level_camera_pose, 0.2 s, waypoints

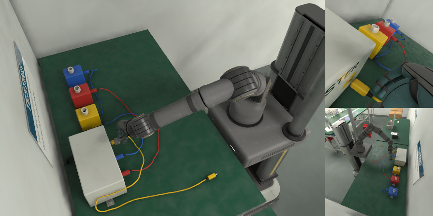R -164 895 594, -22 97 -10, -40 0 92, 18, tips 13 24 105, 18 55 105, 3 55 105. Base. Camera 940, -1 77 64, 100 1 0
R459724398478597490460500592018t500500500i500500500m500500500 B500500500

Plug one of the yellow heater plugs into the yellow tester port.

R458723398478597491460499592008t500506500i500495500m500495500
